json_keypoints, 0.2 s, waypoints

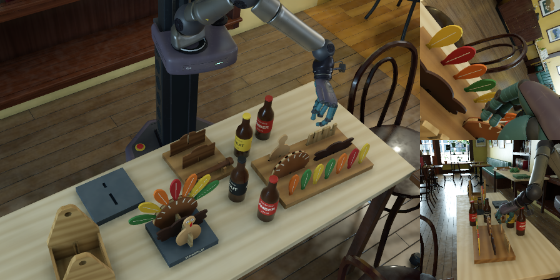R 540 309 155, 16 -41 -90, 98 14 11, 22, tips 15 28 125, 24 65 125, 6 65 125, -10 40 66, -22 39 60. Base. Camera 1608 -523 1401, -63 26 -73, 33 94 5
{"arm": {"points": [520.7, 358.3, 262.3, 519.5, 305.9, 152.3, 560.8, 311.7, 157.1], "thumb": [15.0, 28.3, 124.6], "index": [23.6, 65.2, 125.3], "middle": [6.5, 65.3, 125.5], "ring": [-9.8, 40.2, 66.5], "little": [-21.6, 39.4, 59.9]}, "base": [0.0, 0.0, 0.000]}

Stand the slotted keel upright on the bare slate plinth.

{"arm": {"points": [517.5, 401.6, 210.7, 508.1, 338.5, 107.0, 548.9, 346.0, 107.0], "thumb": [14.9, 28.4, 124.5], "index": [23.8, 64.6, 125.5], "middle": [6.5, 65.0, 125.5], "ring": [-9.8, 39.6, 65.9], "little": [-21.4, 39.4, 60.2]}, "base": [0.0, 0.2, 0.001]}
